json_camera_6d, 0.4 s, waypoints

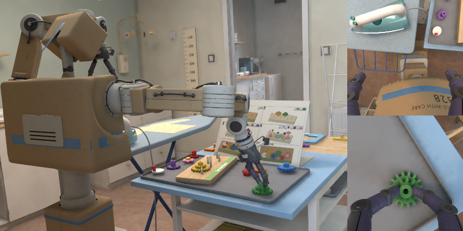R 305 232 1284, 40 88 24, 32 12 -94, 18, tips 0 -16 146, 0 18 147. L -301 -141 1562, 7 99 15, 86 2 -51, 126, tips 0 75 146, 0 -74 147. Base. Camera 489, -7 -99 -15
{"right": {"position": [0.305, 0.232, 1.284], "rotation": [0.860, -0.455, 0.233, 0.317, 0.117, -0.941], "gripper": 0.018, "thumb": [0.000, -0.016, 0.146], "index": [0.000, 0.018, 0.147]}, "left": {"position": [-0.301, -0.141, 1.562], "rotation": [0.507, -0.169, 0.845, 0.859, 0.019, -0.512], "gripper": 0.126, "thumb": [0.000, 0.075, 0.146], "index": [0.000, -0.074, 0.147]}, "base": [0.000, 0.000, 0.000]}

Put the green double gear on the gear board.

{"right": {"position": [0.305, 0.232, 1.284], "rotation": [0.859, -0.456, 0.232, 0.317, 0.118, -0.941], "gripper": 0.001, "thumb": [0.000, -0.008, 0.142], "index": [0.000, 0.004, 0.141]}, "left": {"position": [-0.302, -0.141, 1.561], "rotation": [0.508, -0.165, 0.845, 0.859, 0.018, -0.512], "gripper": 0.126, "thumb": [0.000, 0.075, 0.146], "index": [0.000, -0.074, 0.147]}, "base": [0.001, 0.000, 0.001]}
